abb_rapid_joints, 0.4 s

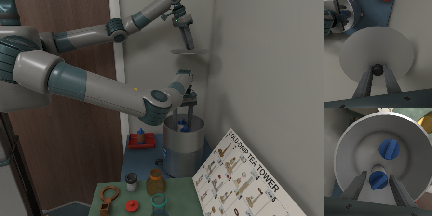R joints 65 26 -65 76 -114 97 146, 705 -187 179, -1 0 -100, -98 21 1, 66. L joints 97 -9 -45 37 42 -101 31, 843 -23 559, 40 -2 -92, 5 100 0, 29. Torso joints 813. Base. Camera 196 -942 659, 42 82 -39, 89 -46 0
T_ROB_R: MoveAbsJ [65.4,25.8,-65.4,76.3,-114.5,96.7,146.4], vmax, fine, tool0;
T_ROB_R: g_MoveTo 66.0;
T_ROB_L: MoveAbsJ [97.2,-8.9,-44.8,36.9,42.3,-100.9,31.4], vmax, fine, tool0;
T_ROB_L: g_MoveTo 28.9;
Set_torso [813.4];
Set_base [0.0,0.0,0.0];

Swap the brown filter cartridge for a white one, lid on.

T_ROB_R: MoveAbsJ [66.4,26.3,-64.7,77.9,-114.0,98.3,148.7], vmax, fine, tool0;
T_ROB_L: MoveAbsJ [97.1,-8.8,-44.8,37.2,42.3,-101.1,31.5], vmax, fine, tool0;
T_ROB_L: g_MoveTo 1.0;
Set_base [-0.1,0.0,0.0];
